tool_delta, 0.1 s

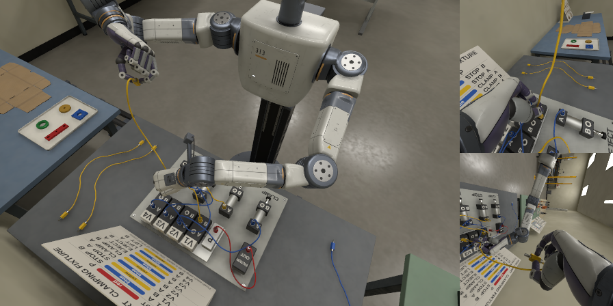R -223 406 487, -8 63 -78, 99 -2 -12, 3, tips 16 33 107, 20 57 107, 7 45 63, -10 43 56, -22 42 51. L -181 715 385, -11 90 41, 97 1 24, 0, tips 15 -39 125, 16 -53 126, 7 -43 74, -10 -40 66, -21 -39 59. Base. Camera 897, 3 82 57, 100 -3 0

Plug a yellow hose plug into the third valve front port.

R537477525509503507497t501506497i500492495m500500500r500500500l501499501 L480496508497492504500t501493499i501505498m500500500r500500500l500500500 B500500500
